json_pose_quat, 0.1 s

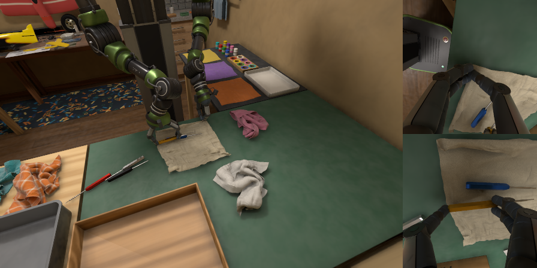R 416 -49 47, 0 11 -99, -2 99 11, 76, tips 0 -46 145, 12 47 146, -12 48 147. L 315 158 25, 9 0 -100, 98 17 9, 0, tips 0 5 146, 12 -2 147, -12 -3 147. Base. Camera 986 -65 600, -68 21 -70, 32 95 -4
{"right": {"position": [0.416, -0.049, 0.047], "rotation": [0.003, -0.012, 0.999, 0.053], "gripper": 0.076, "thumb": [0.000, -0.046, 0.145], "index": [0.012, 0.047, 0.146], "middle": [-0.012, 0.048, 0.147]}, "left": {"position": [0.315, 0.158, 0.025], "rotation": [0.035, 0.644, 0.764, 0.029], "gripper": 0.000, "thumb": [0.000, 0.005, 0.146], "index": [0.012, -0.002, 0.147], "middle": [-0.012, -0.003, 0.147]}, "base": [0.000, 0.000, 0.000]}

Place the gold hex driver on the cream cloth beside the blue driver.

{"right": {"position": [0.413, -0.022, 0.040], "rotation": [0.004, 0.023, 0.997, 0.075], "gripper": 0.062, "thumb": [0.000, -0.036, 0.145], "index": [0.012, 0.039, 0.146], "middle": [-0.012, 0.039, 0.147]}, "left": {"thumb": [0.000, -0.023, 0.127], "index": [0.012, 0.020, 0.134], "middle": [-0.012, 0.019, 0.134]}}
